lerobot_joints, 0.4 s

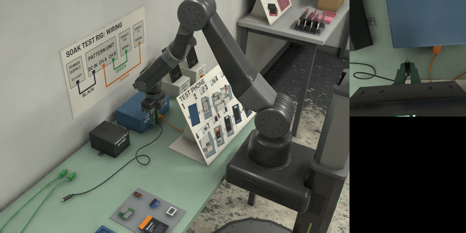R joints -10 48 91 1 41 9, 549 19 79, 0 1 -100, 1 -100 -1, 11. Torso joints 505. Base. Camera -215 1075 1074, 43 -68 -60, -85 -53 -1
{"j1.pos": -9.7, "j2.pos": 48.2, "j3.pos": 91.0, "j4.pos": 0.6, "j5.pos": 40.7, "j6.pos": 8.6, "grip.pos": 10, "t1.pos": 504.7, "forward.pos": 0.0, "left.pos": 0.0, "turn_left.pos": 0.0}

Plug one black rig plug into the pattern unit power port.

{"j1.pos": -8.4, "j2.pos": 52.6, "j3.pos": 89.7, "j4.pos": 0.2, "j5.pos": 37.5, "j6.pos": 8.9, "grip.pos": 0, "t1.pos": 504.8, "forward.pos": -0.2, "left.pos": 0.0, "turn_left.pos": 0.0}
